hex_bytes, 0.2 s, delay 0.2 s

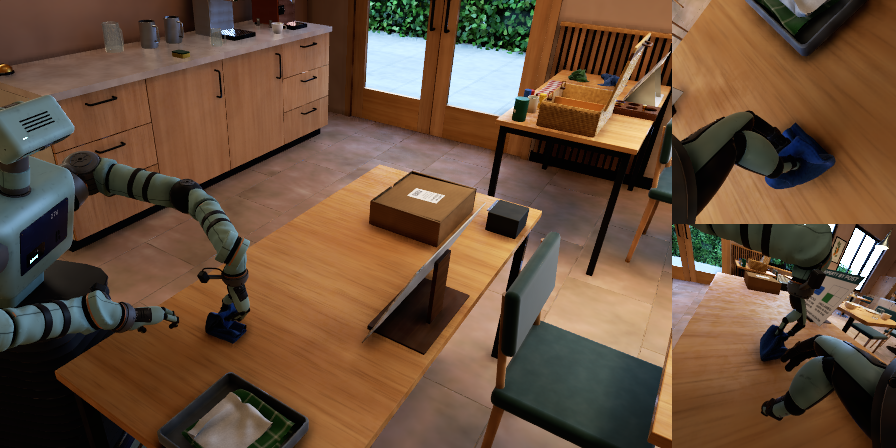R -404 861 991, -6 86 50, 96 -8 25, 54, tips 8 6 104, 17 76 105, 4 70 105. L -258 904 1081, -52 81 28, -71 -59 39, 3, tips 13 -28 105, 18 -44 106, 6 -43 105. Base. Camera 968, 1 50 87, 100 -2 0

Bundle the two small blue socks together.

8008008008008008005438008008008008008008008008007F579A8177BB8167D3FE5800800800800800800800800800800800800
